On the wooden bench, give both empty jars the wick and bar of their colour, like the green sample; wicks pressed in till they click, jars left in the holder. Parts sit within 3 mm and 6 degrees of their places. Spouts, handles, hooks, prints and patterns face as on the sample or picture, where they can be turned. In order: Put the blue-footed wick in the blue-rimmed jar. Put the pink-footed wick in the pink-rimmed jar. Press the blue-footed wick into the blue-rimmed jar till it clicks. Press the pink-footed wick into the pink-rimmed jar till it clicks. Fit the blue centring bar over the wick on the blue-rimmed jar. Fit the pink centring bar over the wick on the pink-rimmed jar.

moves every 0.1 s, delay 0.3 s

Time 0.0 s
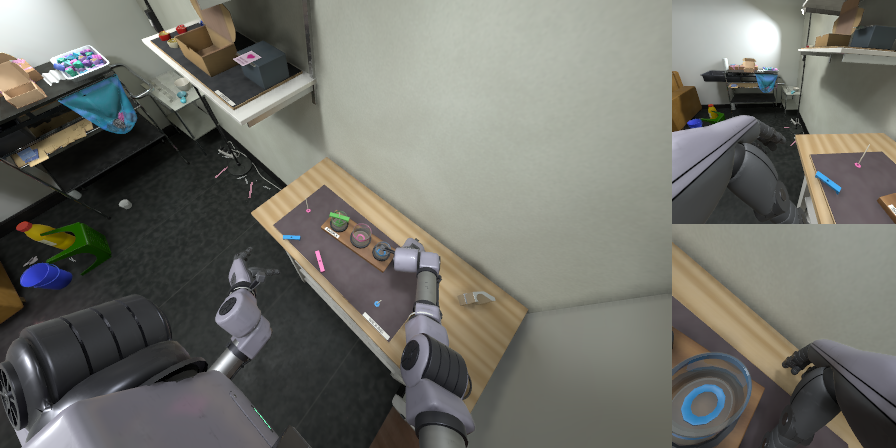C562 R566715329500600500564500577096t515488623i526605624m505606625r484606622l460602603e543622240 L440671306534578552583501445096t515512623i526395624m505394625r484394622l460398603e408630195

hold
Rm500498500
Rm500481499r501490501l500498501
Rm500456485r504458494l505476507
Rm500446462r505437467l511447495
Ri500499500m500461457r503451447l512441467
Rm500484471r501480455l507465454
Rl501492468
Ri500501500m500499494r500501493l499502486
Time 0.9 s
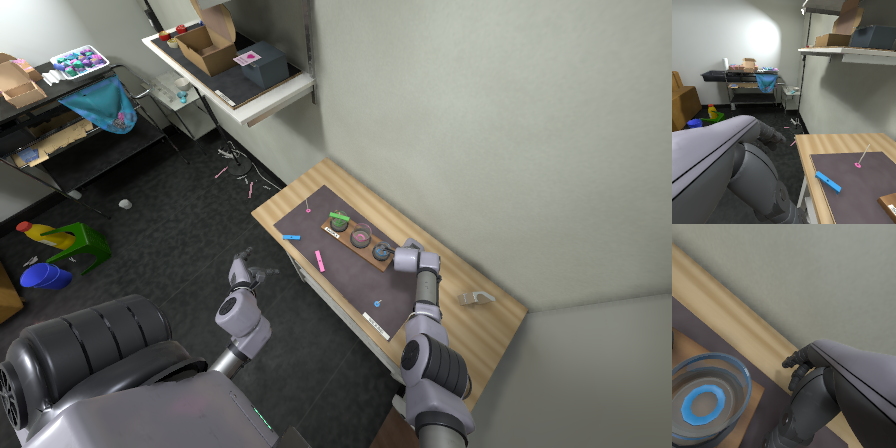C562 R566715329500600500564500577085t515488623i526605624m505570616r487574619l464585609e543622240 L440671306534578552583501445096t515512623i526395624m505394625r484394622l460398603e408630195

Ri500499501m500500495l500501494
R501498500498499500500t500503501i499492501r500500499
R501495500496498500500t500507501i499488501e502496502
R503490499494497500500t500510501i499488500e497506496
R503487495492496500500t500510501i499490500
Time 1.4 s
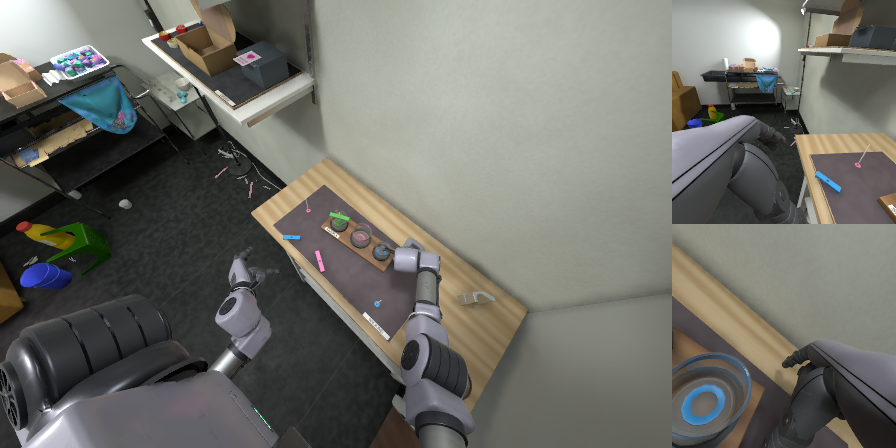C562 R566715329500600500564500577071t515488623i526605625m505543575r489540566l473538561e543622240 L440671306534578552583501445096t515512623i526395624m505394625r484394622l460398603e408630195

R504483490490495500500t500510500i499490500
R505478486489495500500t500510500i499490500
R505477481489496500500t500510500i499490500
R504483485492498500500t500510500i499490500
R502493493t500510500i499489500
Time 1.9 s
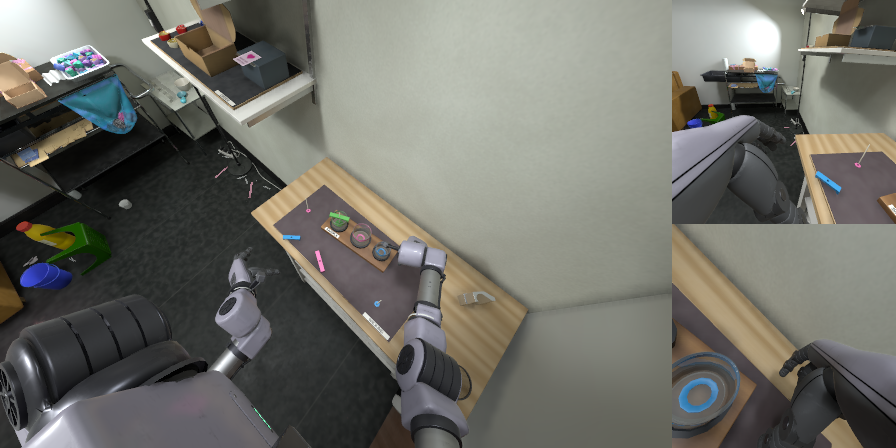C562 R568709326501599488559509580048t515501625i524586626m505543574r489540566l473538560e541626237 L440671306534578552583501445096t515512623i526395624m505394625r484394622l460398603e408630195

Rt500509500i499489500
Rt500508500i499489500
Rt500509500i500494500
Rt500510500i500495500
Rt500511500
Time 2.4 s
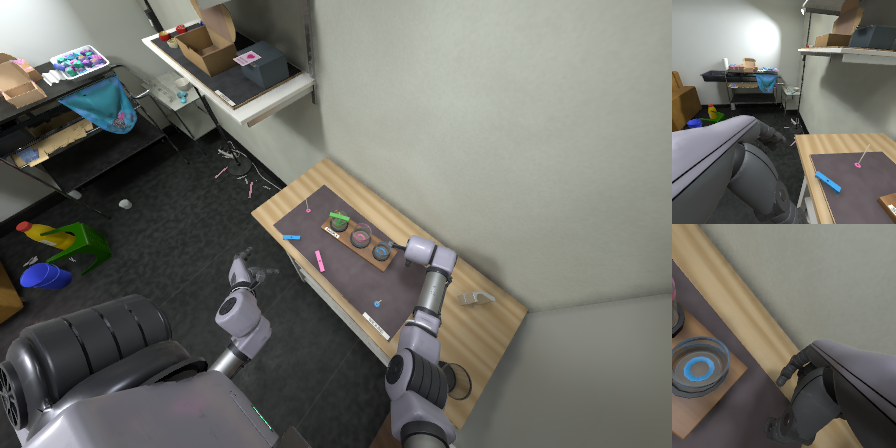C562 R569702320501597477556518581024t515517625i522569626m505543574r489540566l473538560e537631233 L440671306534578552583501445096t515512623i526395624m505394625r484394622l460398603e408630195

Rt500506498i499491497l500500499
Rt500501500i500499500
R508492500501503498500t500501500
R522481499503506497500t501508498i500494498m500500499r500500499
R533472496504509496500t502520493i499482492m500500497r500500497l500500498
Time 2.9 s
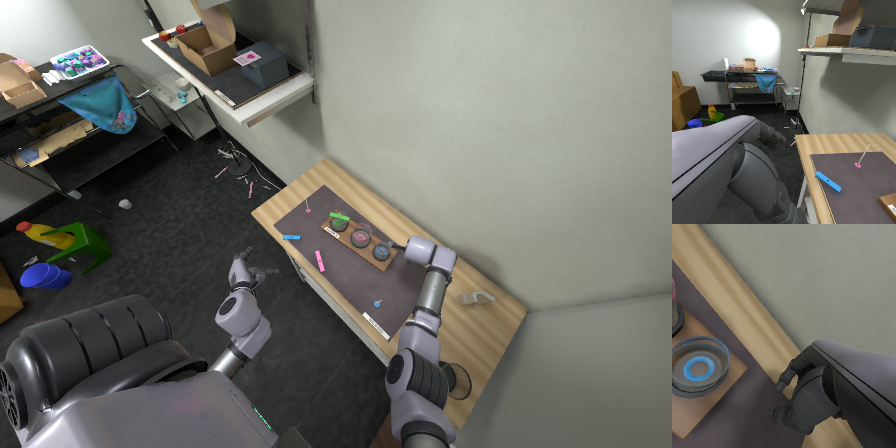C562 R569702320501597477556518581005t515531624i521559625m505543574r489540566l473538560e537631234 L440671306534578552583501445096t515512623i526395624m505394625r484394622l460398603e408630195

R538467492504512495500t499500501i500503501m500500501r500500501l500500501
R535467488505514495500
R533468482505515495500i501509503m500500502r500500502
R528472476505515496500
R521476472504514498500
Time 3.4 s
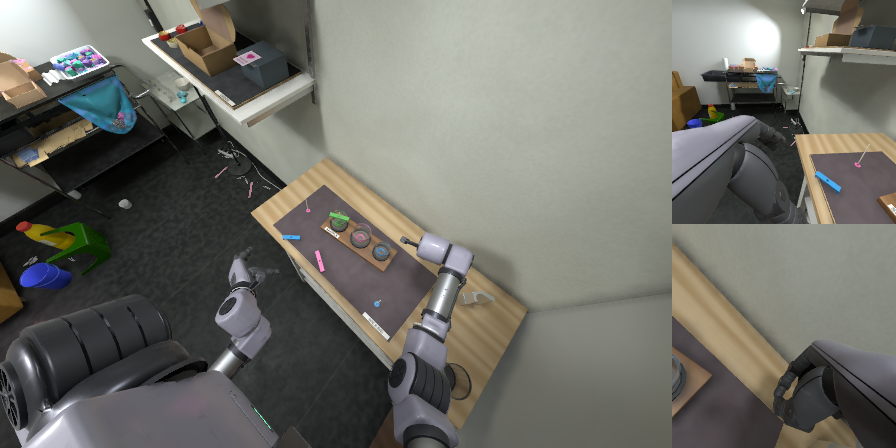C562 R580693320504598481565512575000t516540622i521550622m505543572r489540564l473538558e539633231 L440671306534578552583501445096t515512623i526395624m505394625r484394622l460398603e408630195

R514482469503514499500
R506488469503513500500
R500493470502511500500
R497497473501509501500
R497499481500507501500
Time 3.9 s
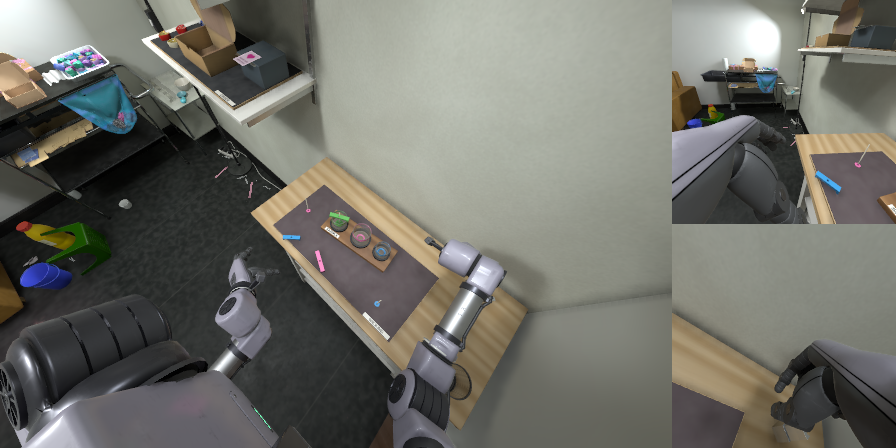C562 R595678307506599489584501554004t514533625i522560626m505543575r489540566l473538560e538639223 L440671306534578552583501445096t515512623i526395624m505394625r484394622l460398603e408630195

hold
hold
hold
R500500500
B497503505
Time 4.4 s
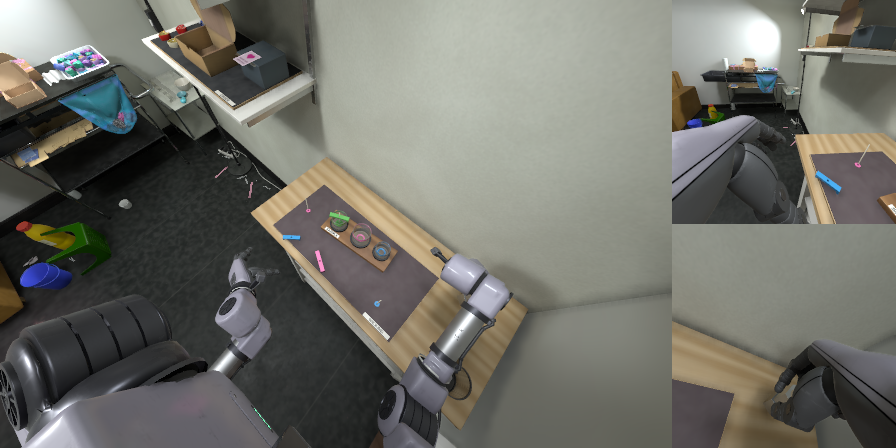C562 R594676295503600492591501541004t514533625i522560626m505543575r489540566l473538560e534644216 L440671306534578552583501445096t515512623i526395624m505394625r484394622l460398603e408630195

B490511518
B481521536
B472530551
B465536563
B462539568
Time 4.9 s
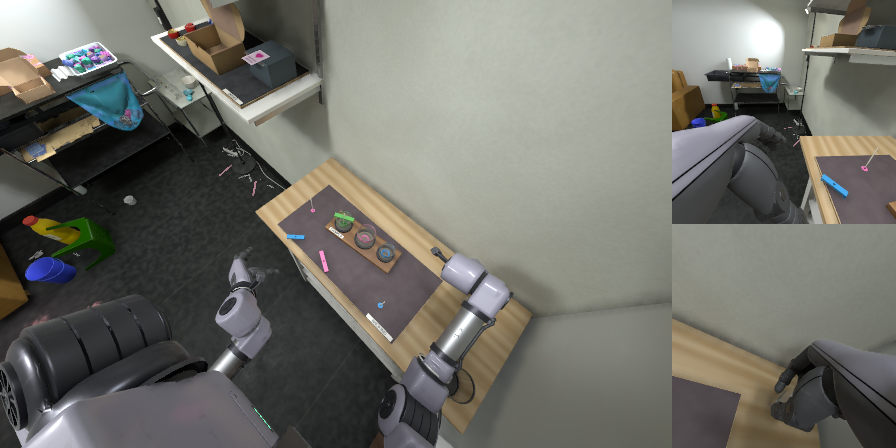C562 R592676296503600491591501540004t514533625i522560626m505543575r489540566l473538560e532644217 L438672308534578552583501444096t515512623i526395624m505394625r484394622l460398603e405631198

B463539567
B468534559
B474528548
B482519534
B493508515
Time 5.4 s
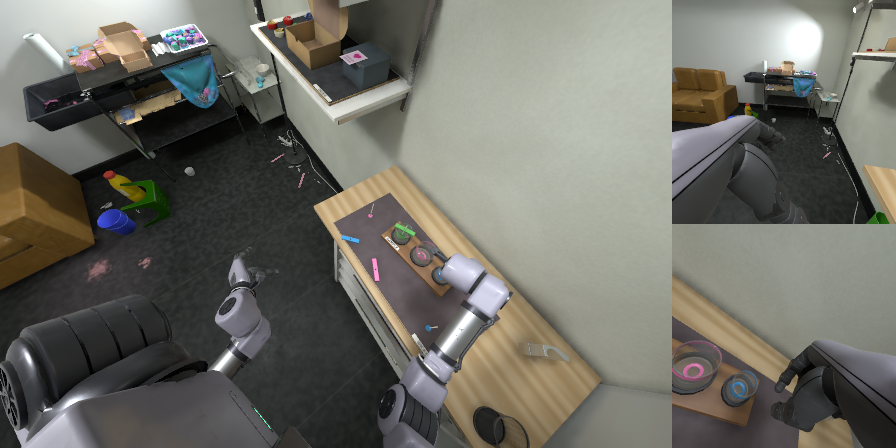C562 R592676298503600491590501543004t514533625i522560626m505543575r489540566l473538560e536643217 L437671306533578553584501446096t515512623i526395624m505394625r484394622l460398603e410630196

hold
hold
hold
hold
hold
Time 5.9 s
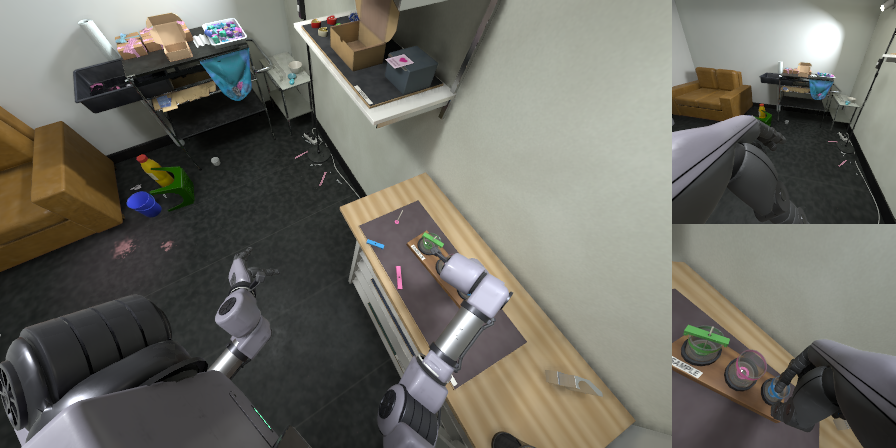C562 R595676295503600491591501541004t514533625i522560626m505543575r489540566l473538560e535644216 L441672306534578552583501445096t515512623i526395624m505394625r484394622l460398603e408631195

hold
R501500499500501500500
R504501497501503499500
R508503493502505497500
R513504488503508495500
R518504484504511493500
R522504480505513491500
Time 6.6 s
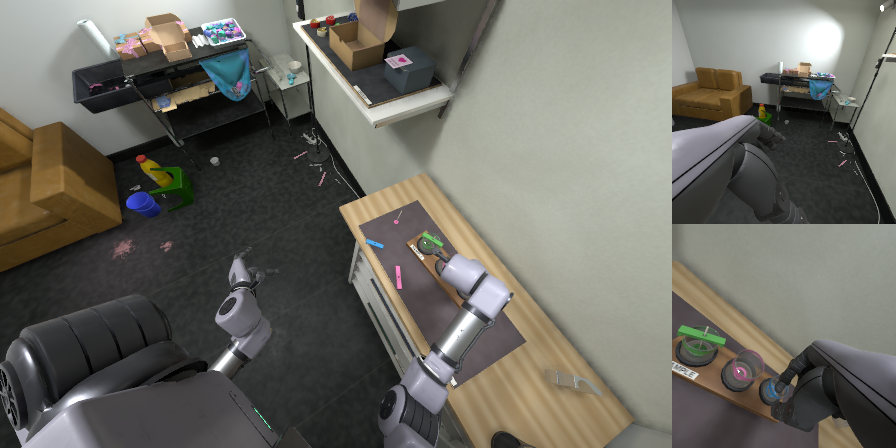C562 R596677294504600492592499539004t514533625i522560626m505543575r489540566l473538560e535644216 L441672306534578552583501445096t515512623i526395624m505394625r484394622l460398603e408631195

R525504475507515489500
R528502471509516487500
R530501467510516485500
R532497464512516482500
R532493461514516480500
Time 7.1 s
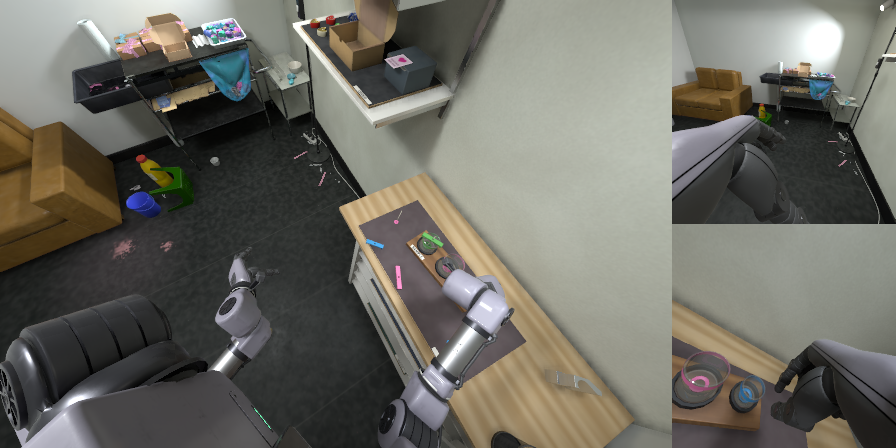C562 R607679284518598499597482516004t514533625i522560626m505543575r489540566l473538560e535648209 L441672306534578552583501445096t515512623i526395624m505394625r484394622l460398603e408631195

R530488460515514479500
R527483460516511477500
R524477460518508475500
R519473462519503475500
R514469466520498475500
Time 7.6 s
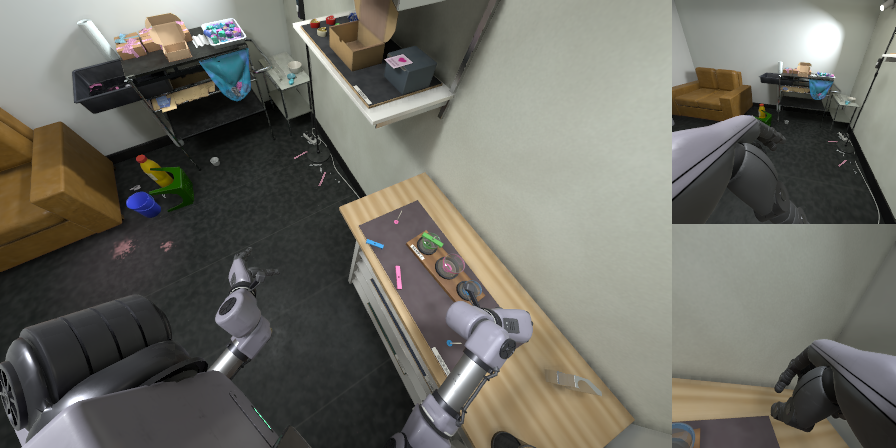C562 R625674265552584513585451482004t514533625i522560626m505543575r489540566l473538560e534652194 L441672306534578552583501445096t515512623i526395624m505394625r484394622l460398603e408631195

R510465474519492475500
R506462485518484475500
R501464499515476478500
R495469508512469482500
R487479512508466488500
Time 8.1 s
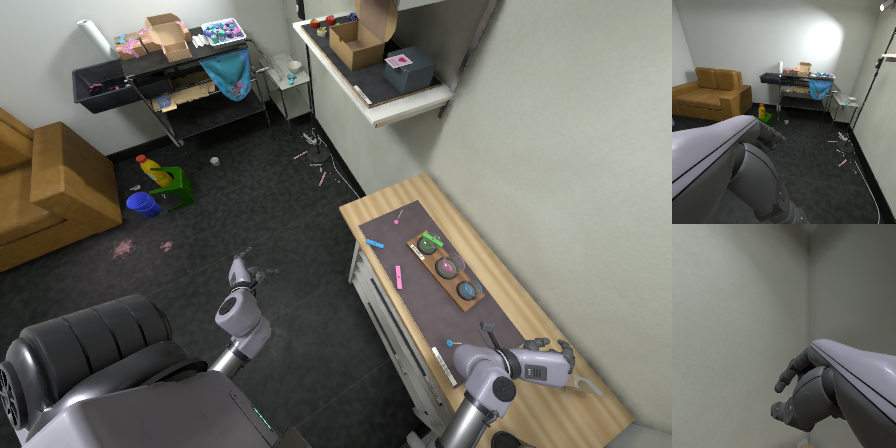C562 R635657249580545540559429462004t514533625i522560626m505543575r489540566l473538560e533654173 L440672306534578552583501445096t515512623i526395624m505394625r484394622l460398603e408631195

R481489512503465495500
R476500510498464501500
R476509506494466506500
R475517502490470511500e514487472
R477522496487474515500e514486473
